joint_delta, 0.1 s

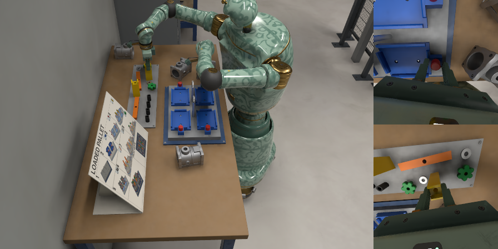R joints 112 58 -95 104 -122 112 25, 517 -309 86, 0 -1 -100, -28 -96 1, 28. L joints 112 -5 -94 115 126 -99 -69, 296 -76 60, 0 0 -100, -64 -77 0, 34. Torso joints 213. Base. Camera 964 1068 1104, -31 -62 -72, -90 44 0

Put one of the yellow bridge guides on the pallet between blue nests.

R500499499500499500501490 L507501506498511497498500 B500500500
